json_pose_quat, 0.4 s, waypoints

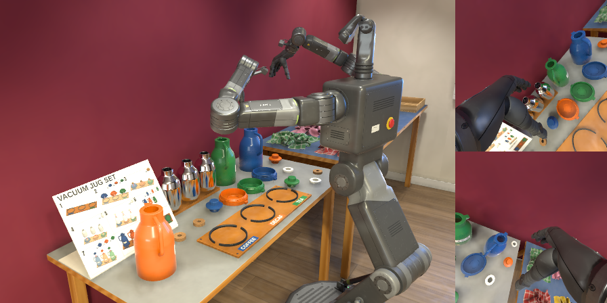R 575 -188 522, 0 0 -100, 100 0 0, 96, tips 15 -12 123, 21 106 124, 4 106 125, -13 107 122, -28 104 102. L 424 247 436, 0 0 -100, -100 9 0, 96, tips 15 12 123, 21 -106 124, 4 -106 125, -13 -107 122, -28 -104 102. Base. Camera -779 1297 811, 73 -61 -33, -65 -76 -2
{"right": {"position": [0.575, -0.188, 0.522], "rotation": [0.001, 0.707, 0.707, 0.000], "gripper": 0.096, "thumb": [0.015, -0.012, 0.123], "index": [0.021, 0.106, 0.124], "middle": [0.004, 0.106, 0.125], "ring": [-0.013, 0.107, 0.122], "little": [-0.028, 0.104, 0.102]}, "left": {"position": [0.424, 0.247, 0.436], "rotation": [0.000, 0.674, -0.738, -0.001], "gripper": 0.096, "thumb": [0.015, 0.012, 0.123], "index": [0.021, -0.106, 0.124], "middle": [0.004, -0.106, 0.125], "ring": [-0.013, -0.107, 0.122], "little": [-0.028, -0.104, 0.102]}, "base": [0.000, 0.000, 0.000]}

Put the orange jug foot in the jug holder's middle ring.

{"left": {"position": [0.451, 0.233, 0.290], "rotation": [0.001, 0.599, -0.801, 0.001]}}
